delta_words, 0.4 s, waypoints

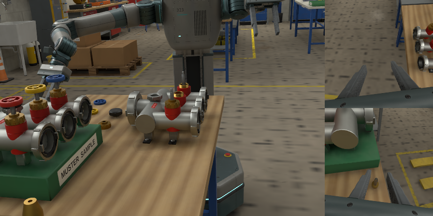R -490 407 1270, -34 73 -59, -86 0 50, 45. L 388 201 1384, -2 79 -61, -100 0 4, 70. Base. Camera 513, -2 33 94, 100 6 0

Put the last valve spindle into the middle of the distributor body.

R right 3 down 50 near 4 L right 0 tipaway 0 B500500500
